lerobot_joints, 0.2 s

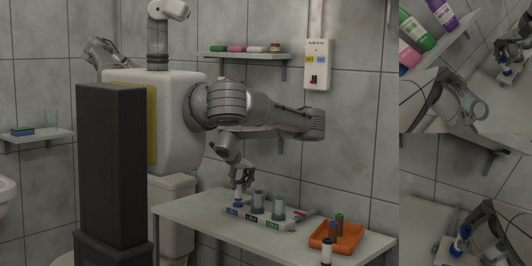R joints 75 20 -84 99 -150 81 -60, 554 114 897, 11 27 -96, 98 -20 6, 21, tips 16 32 134, 24 68 136, 6 69 136, -11 61 131. L joints 96 92 -116 123 -118 29 -132, 499 322 1004, 0 0 -100, -94 34 0, 44, tips 14 -21 134, 25 -80 135, 7 -80 136, -11 -74 132. Torso joints 788. Base. Camera -858 -1099 1458, 69 70 -19, 71 -70 1
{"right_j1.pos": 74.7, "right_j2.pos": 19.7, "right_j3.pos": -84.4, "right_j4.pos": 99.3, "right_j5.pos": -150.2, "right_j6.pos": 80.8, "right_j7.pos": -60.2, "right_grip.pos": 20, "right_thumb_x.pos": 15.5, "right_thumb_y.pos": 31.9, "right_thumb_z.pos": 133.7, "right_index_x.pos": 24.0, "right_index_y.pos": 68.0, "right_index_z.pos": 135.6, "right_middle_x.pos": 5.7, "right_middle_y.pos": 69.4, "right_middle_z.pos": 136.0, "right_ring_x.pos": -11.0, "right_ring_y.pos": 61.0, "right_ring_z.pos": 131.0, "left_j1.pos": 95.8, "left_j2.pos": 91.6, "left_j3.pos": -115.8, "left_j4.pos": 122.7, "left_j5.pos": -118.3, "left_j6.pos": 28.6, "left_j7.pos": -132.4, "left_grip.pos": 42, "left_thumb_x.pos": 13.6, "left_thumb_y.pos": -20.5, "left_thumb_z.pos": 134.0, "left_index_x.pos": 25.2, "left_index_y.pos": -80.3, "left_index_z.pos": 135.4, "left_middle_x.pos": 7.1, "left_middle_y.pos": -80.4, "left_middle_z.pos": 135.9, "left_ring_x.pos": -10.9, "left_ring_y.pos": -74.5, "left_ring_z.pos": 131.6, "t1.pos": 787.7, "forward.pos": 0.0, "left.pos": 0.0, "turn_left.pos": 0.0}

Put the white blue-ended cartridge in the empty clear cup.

{"right_j1.pos": 74.3, "right_j2.pos": 19.5, "right_j3.pos": -84.8, "right_j4.pos": 99.0, "right_j5.pos": -150.7, "right_j6.pos": 80.5, "right_j7.pos": -60.0, "right_grip.pos": 6, "right_thumb_x.pos": 17.5, "right_thumb_y.pos": 65.9, "right_thumb_z.pos": 119.7, "right_index_x.pos": 22.0, "right_index_y.pos": 47.4, "right_index_z.pos": 127.5, "right_middle_x.pos": 5.8, "right_middle_y.pos": 55.3, "right_middle_z.pos": 129.9, "right_ring_x.pos": -11.0, "right_ring_y.pos": 60.9, "right_ring_z.pos": 131.0, "left_j1.pos": 95.8, "left_j2.pos": 91.6, "left_j3.pos": -115.8, "left_j4.pos": 122.6, "left_j5.pos": -118.2, "left_j6.pos": 28.6, "left_j7.pos": -132.4, "left_grip.pos": 28, "left_thumb_x.pos": 10.6, "left_thumb_y.pos": -39.6, "left_thumb_z.pos": 130.0, "left_index_x.pos": 24.2, "left_index_y.pos": -68.7, "left_index_z.pos": 133.4, "left_middle_x.pos": 7.2, "left_middle_y.pos": -73.3, "left_middle_z.pos": 134.6, "left_ring_x.pos": -10.9, "left_ring_y.pos": -75.2, "left_ring_z.pos": 131.6, "t1.pos": 787.7, "forward.pos": 0.0, "left.pos": -0.1, "turn_left.pos": 0.0}
